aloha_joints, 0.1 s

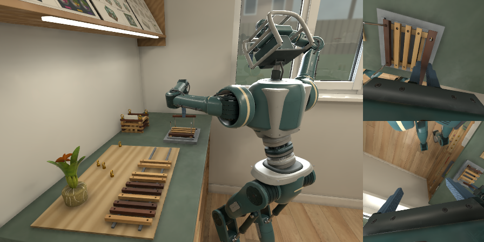R joints 161 39 -112 98 -34 109 -123, 302 -183 457, 0 0 -100, 0 100 0, 110. L joints 88 27 -82 67 -92 98 92, 567 173 129, -5 0 -100, 79 -62 -4, 15. Torso joints 384. Base. Camera -574 776 550, 84 -43 -34, -46 -89 -2
[1.531, 0.464, -1.434, 1.169, -1.613, 1.705, 1.610, 0.14, 2.802, 0.685, -1.961, 1.708, -0.601, 1.898, -2.144, 1.00, 0.384, 0.000, 0.000, 0.000]

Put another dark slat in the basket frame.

[1.525, 0.477, -1.439, 1.202, -1.632, 1.684, 1.628, 0.00, 2.802, 0.684, -1.961, 1.707, -0.600, 1.898, -2.144, 1.00, 0.384, 0.000, 0.000, 0.000]
